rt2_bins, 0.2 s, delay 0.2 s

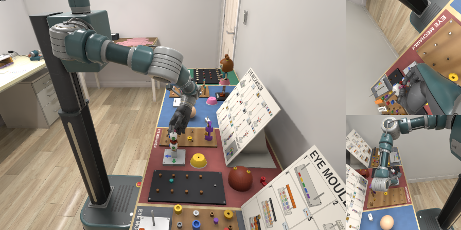R 406 -174 110, -4 -100 -4, -47 5 -88, 3, tips 17 33 107, 18 58 108, 6 44 67, -10 41 60, -22 40 55. Base. Camera 473 -872 615, -8 85 -52, 100 8 -4

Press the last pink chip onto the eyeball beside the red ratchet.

0 128 128 128 128 128 128 254 128 128 128 128 128 128 128 128 128 128 128 128 128 128 128 128 128 128
